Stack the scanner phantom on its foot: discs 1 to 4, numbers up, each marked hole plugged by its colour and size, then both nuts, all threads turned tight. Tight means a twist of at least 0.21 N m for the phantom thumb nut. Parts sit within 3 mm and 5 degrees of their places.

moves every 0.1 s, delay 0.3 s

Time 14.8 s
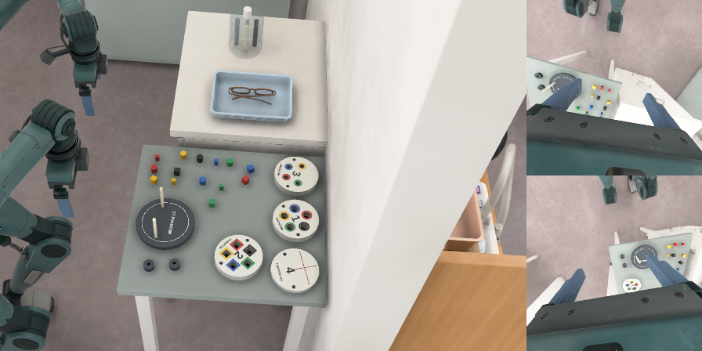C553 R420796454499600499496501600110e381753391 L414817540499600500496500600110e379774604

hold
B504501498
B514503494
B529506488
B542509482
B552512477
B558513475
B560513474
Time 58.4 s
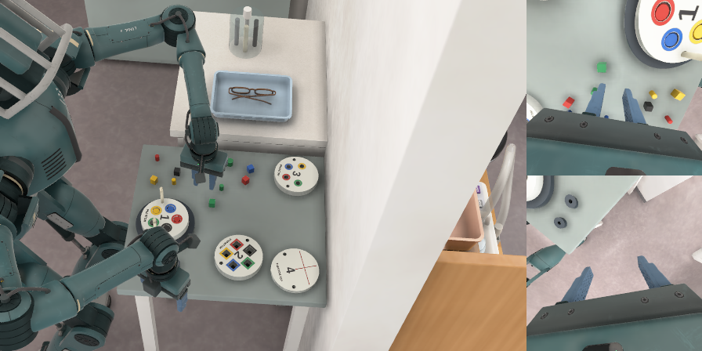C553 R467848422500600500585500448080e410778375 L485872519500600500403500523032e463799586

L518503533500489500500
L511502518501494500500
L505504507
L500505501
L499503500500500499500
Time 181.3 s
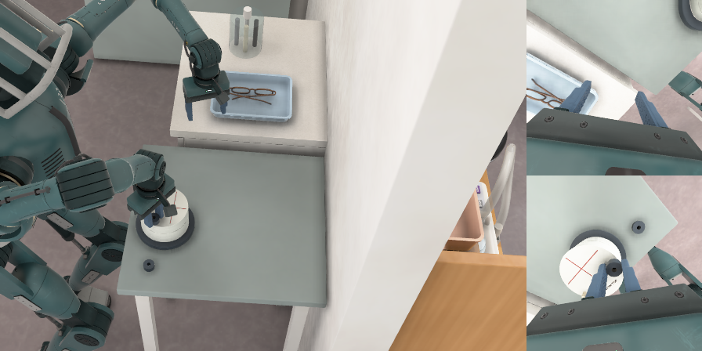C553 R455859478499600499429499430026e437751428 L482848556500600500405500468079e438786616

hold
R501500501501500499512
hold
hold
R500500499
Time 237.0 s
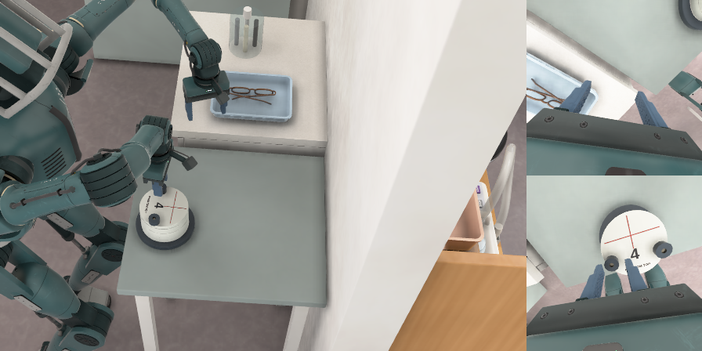C553 R457853499500600500485500401038e444760435 L482848556500600500405500468079e438786616

R510502438499497500500
R509502438499497500500
R509502438500497500500e474518448
R509502439500497500500e473528448
R509502439499498500500e472533452
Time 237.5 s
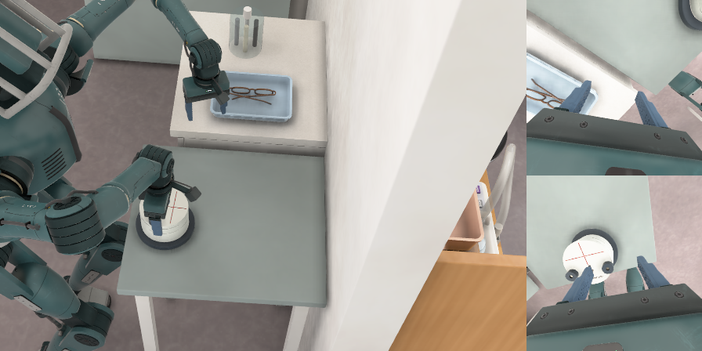C553 R461847469500600500490500400080e433758407 L482848556500600500405500468079e438786616

R509502439499498500500e470535458
R509502442499498500500e471528468
R507502454499498500500e477519479
R504501470
R502500486
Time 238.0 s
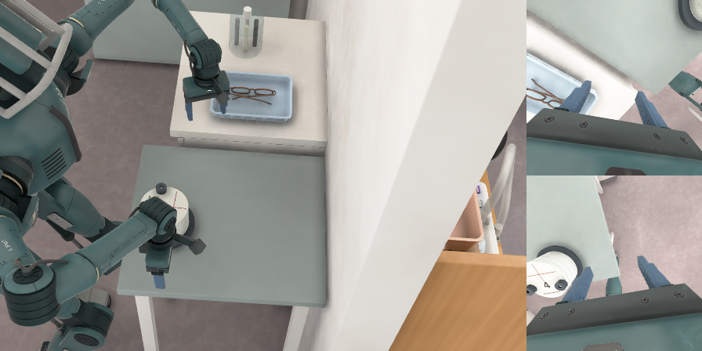C553 R465848436500600501496501400080e417773381 L482848556500600500405500468079e438786616

hold
R501500500
hold
hold
hold
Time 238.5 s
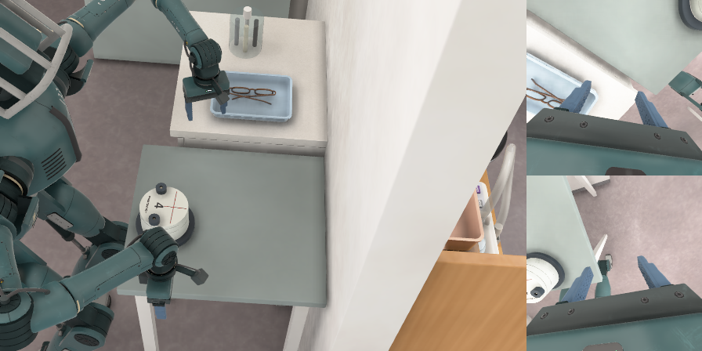C553 R467848422499600500497500400080e410779375 L482848556500600500405500468079e438787616

hold
hold
hold
hold
hold
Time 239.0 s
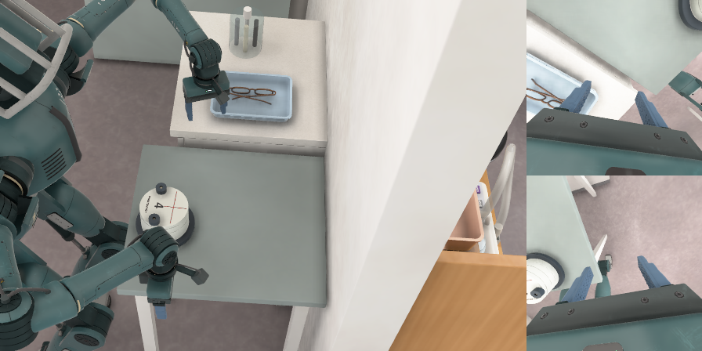C553 R467848422500600500497500400080e410779375 L482848556500600500405500468079e438787616

hold
hold
hold
hold
hold
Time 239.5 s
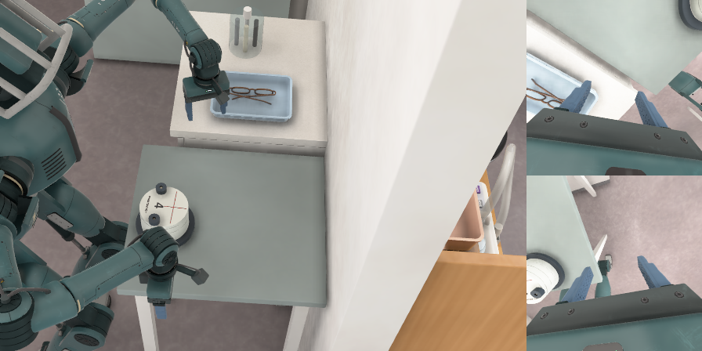C553 R467848422500600500497500400080e410779375 L482848556500600500405500468079e438787616

done
